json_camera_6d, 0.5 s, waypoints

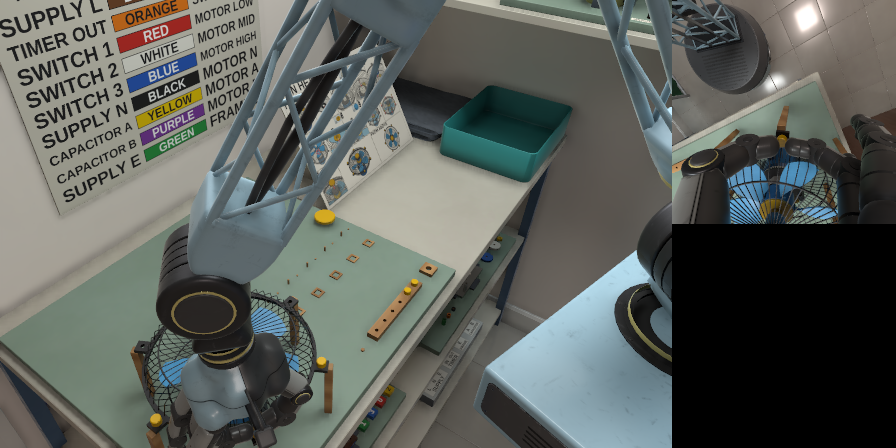R -102 260 660, 6 76 65, -91 31 -28, 6, tips 0 -18 159, 30 95 176, 0 11 160, -30 95 176. Base. Camera 763, 2 -78 -63
{"arm": {"position": [-0.102, 0.260, 0.660], "rotation": [0.418, 0.572, -0.706, -0.906, 0.315, -0.282], "gripper": 0.006, "thumb": [0.000, -0.018, 0.159], "index": [0.030, 0.095, 0.176], "middle": [0.000, 0.011, 0.160], "ring": [-0.030, 0.095, 0.176]}, "base": [0.000, 0.000, 0.000]}

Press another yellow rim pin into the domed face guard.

{"arm": {"position": [-0.103, 0.263, 0.663], "rotation": [0.418, 0.572, -0.706, -0.906, 0.315, -0.282], "gripper": 0.010, "thumb": [0.000, -0.020, 0.158], "index": [0.030, 0.095, 0.176], "middle": [0.000, 0.013, 0.160], "ring": [-0.030, 0.095, 0.177]}, "base": [0.000, 0.000, 0.000]}
